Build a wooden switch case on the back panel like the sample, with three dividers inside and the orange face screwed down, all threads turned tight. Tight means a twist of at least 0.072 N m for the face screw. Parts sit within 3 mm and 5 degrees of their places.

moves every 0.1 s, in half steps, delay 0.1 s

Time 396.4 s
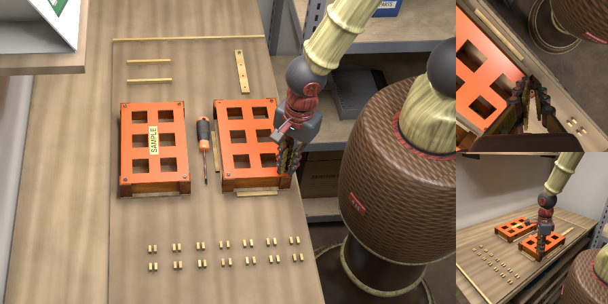C549 R546781487500600500559500419008e595620497

R504496498500568500500
R502496500500524500500
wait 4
R502496502
hold
hold
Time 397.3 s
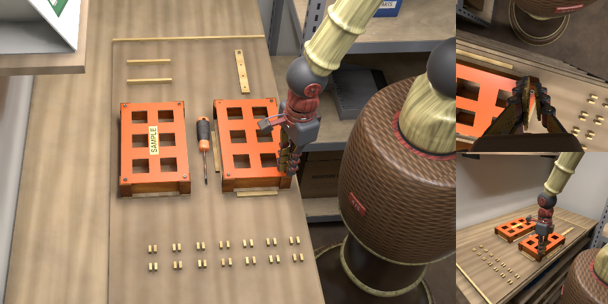C549 R546781486500600500542500409008e595620496

R502496502500500500510
R502496502500500500507
hold
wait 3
R502496500
R502494500
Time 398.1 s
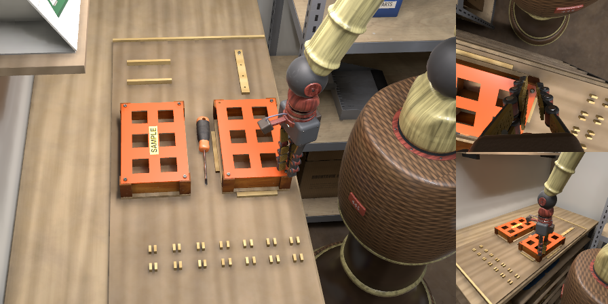C549 R546781487500600500542500409015e595620496

R502492502500474500500
R500494506500428500500
R498496506500394500500
R496498506500382500500
R494498504500382500500
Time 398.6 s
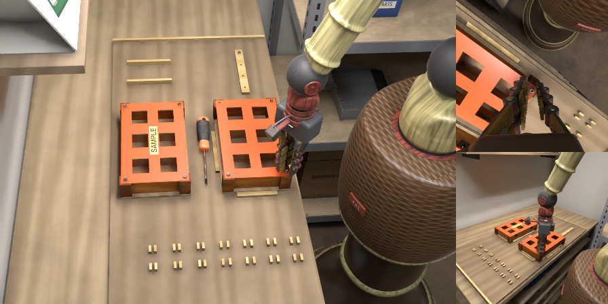C549 R545780487500600501585501447015e595619497

R496496502500382500500
R496496500500382500500
R496498500500382500500
R496498498500382500500
R498498496500382498500
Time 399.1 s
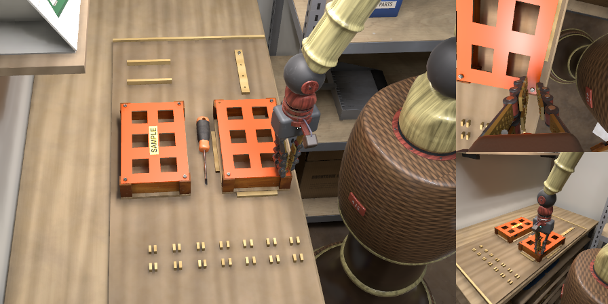C549 R543780487499600500585501553015e594620497

R498498496500382498500
R498496496500382500500
R500496496498382500500
R502496494498380500500
R504498496500382500500
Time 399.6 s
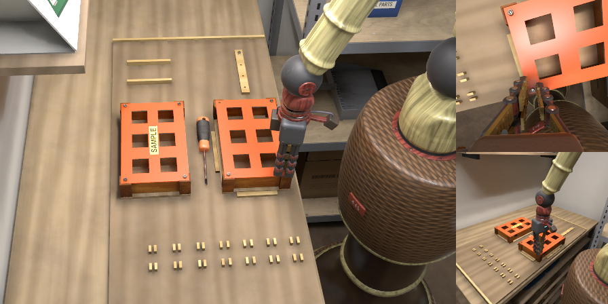C549 R543780486500600499490501599015e594620496

R504498496500382502500
R506498496500382500500
R508496499500382500500
R508496499500382500500
R508498501500382500500
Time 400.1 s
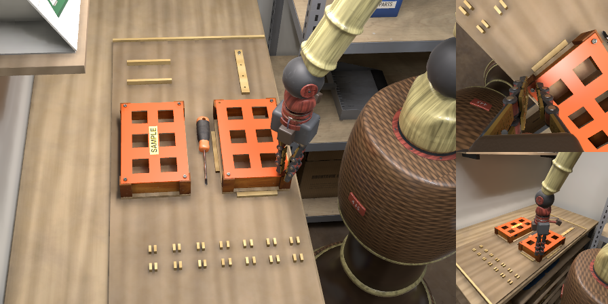C549 R544780484500600500406500535015e595619496

R508498503500382500500
R508498503500382500500
R508498505500382500500
R508498506500382500500
R506498506500382500500
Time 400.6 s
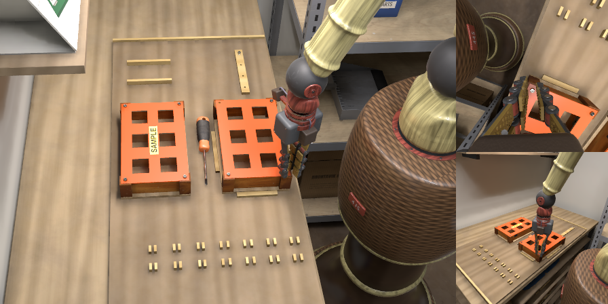C549 R546780485500600500436500423015e596619496

R504498506500382500500
R502500506500408500500
R502502504500456500500
R502500502500488500485
R500498502
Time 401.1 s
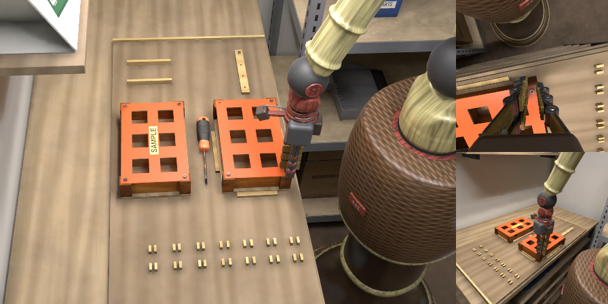C549 R546781486500600500495500400015e595620496

hold
hold
hold
hold
hold
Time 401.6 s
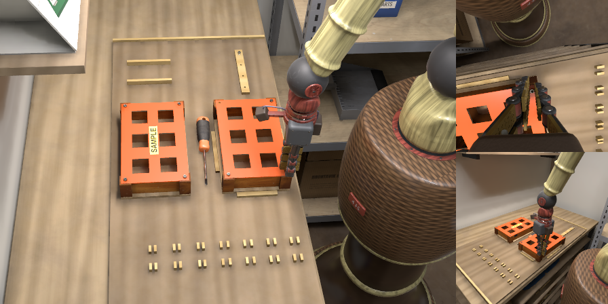C549 R546781486500600500495500400008e595620496

hold
R502498500500528500500
R500498498500574500500
R500498496500606500500
R498498496500616500500
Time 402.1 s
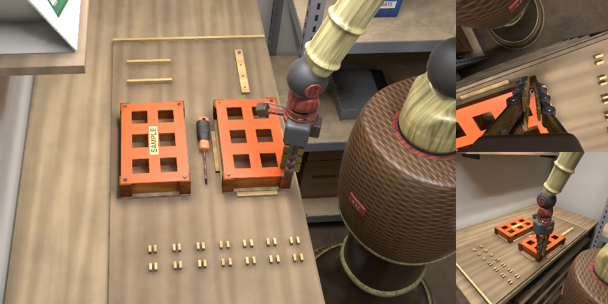C549 R546781485500600500450500414008e595620496

R498498496500618500500
R496498498500618500500
R496498498500618502500
R496498500500618502500
R496496502498618500500
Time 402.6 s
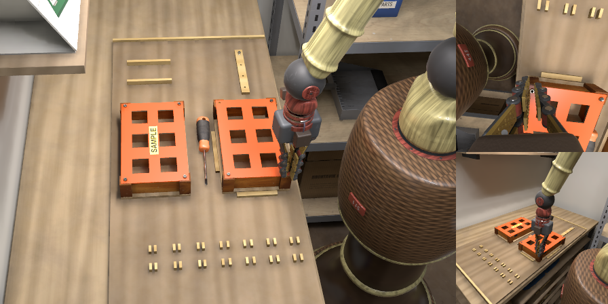C549 R544781484500600500400500496008e594620495

R496496502498618500500
R496496504500618500500
R498496504500618500500
R498496506500618500500
R500496506500618500500
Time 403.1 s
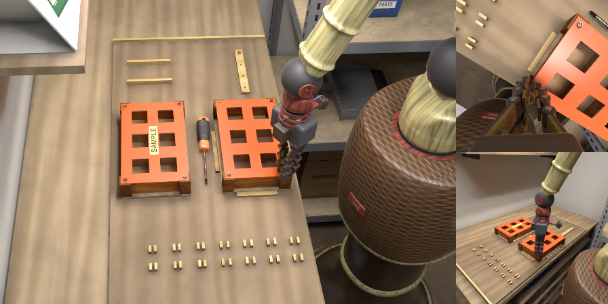C549 R543781485500600499452501588008e593620496

R501496508500618500500
R501496508500618500500
R503496508502618500500
R504496506502618500500
R506496506500618500500
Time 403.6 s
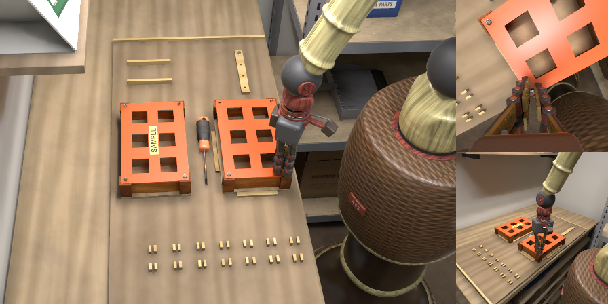C549 R543781487500600500566500575008e593620496

R506498504500618500500
R508498505500618500500
R508496503500618500500
R508496501500618500500
R506496500500618500500
